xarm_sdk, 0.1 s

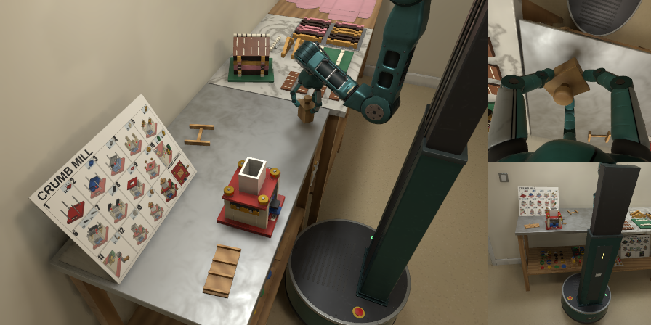R 302 -135 943, 4 -4 -100, 28 96 -3, 54, tips 0 -36 152, 28 16 152, -32 18 152. Base. Camera 89 965 1700, 28 -67 -69, -92 -39 0
arm.set_servo_cartesian([302.3, -134.6, 943.2, -178.2, 3.1, 163.9])
arm.set_gripper_position(309)
arm.move_thumb(0.0, -36.4, 152.1)
arm.move_index(28.2, 16.3, 151.6)
arm.move_middle(-31.8, 18.4, 151.9)
base.move(0.0, 0.0, 0.0)

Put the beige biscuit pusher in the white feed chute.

arm.set_servo_cartesian([304.2, -135.1, 970.0, -178.2, 3.1, 164.4])
arm.set_gripper_position(224)
arm.move_thumb(0.0, -22.8, 148.1)
arm.move_index(14.8, 8.4, 146.6)
arm.move_middle(-16.8, 7.8, 145.9)
